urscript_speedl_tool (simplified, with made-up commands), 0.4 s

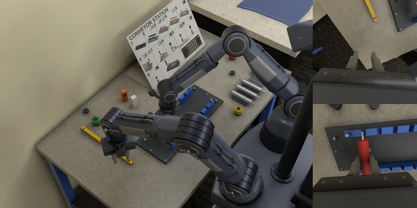R 4 1364 1005, 0 100 0, 63 0 77, 24. L -167 1232 764, 0 100 0, 96 0 27, 34. Base. Camera 1447, -3 77 64, 100 3 0

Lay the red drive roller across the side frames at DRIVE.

right: speedl(in_tool([0.000, 0.003, 0.013, 0.00, 0.00, 0.00]), a=5)
right: rq_move(254)
left: speedl(in_tool([0.000, 0.000, 0.000, 0.00, 0.00, 0.00]), a=5)
left: rq_move(177)
set_base([0.000, 0.000, 0.000])
